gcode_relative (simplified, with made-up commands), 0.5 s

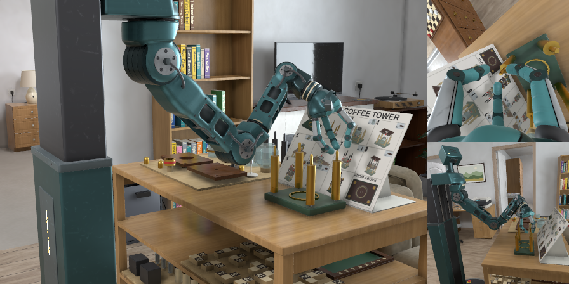R 610 -56 1003, 25 -28 -93, -42 83 -36, 36, tips 0 -26 153, 23 13 152, -23 13 152. Base. Camera -429 -1109 1273, 51 84 -18, 86 -52 -1

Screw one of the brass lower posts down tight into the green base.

G91 G1 X-0.1 Y0.0 Z43.8 A0.0 B0.0 C0.0 S36.4
